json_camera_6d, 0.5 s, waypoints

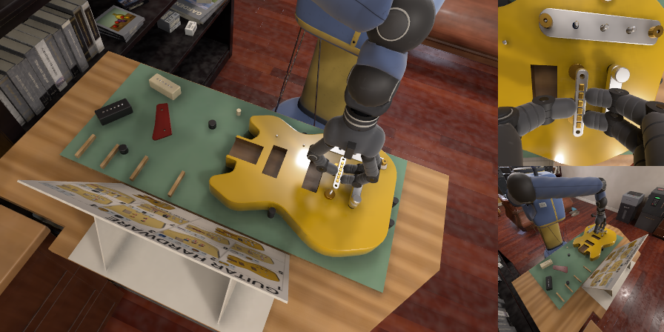R 202 19 745, 2 57 82, 94 28 -22, 8, tips 0 -17 158, 15 14 160, -15 13 160. Base. Camera 716, 8 -52 -85
{"arm": {"position": [0.202, 0.019, 0.745], "rotation": [0.352, -0.771, 0.531, 0.936, 0.276, -0.219], "gripper": 0.008, "thumb": [0.000, -0.017, 0.158], "index": [0.015, 0.014, 0.160], "middle": [-0.015, 0.013, 0.160]}, "base": [0.000, 0.000, 0.000]}

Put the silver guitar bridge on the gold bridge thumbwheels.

{"arm": {"position": [0.200, 0.019, 0.746], "rotation": [0.357, -0.770, 0.529, 0.934, 0.278, -0.225], "gripper": 0.000, "thumb": [0.000, -0.010, 0.155], "index": [0.015, 0.008, 0.157], "middle": [-0.015, 0.007, 0.157]}, "base": [0.000, 0.000, 0.000]}
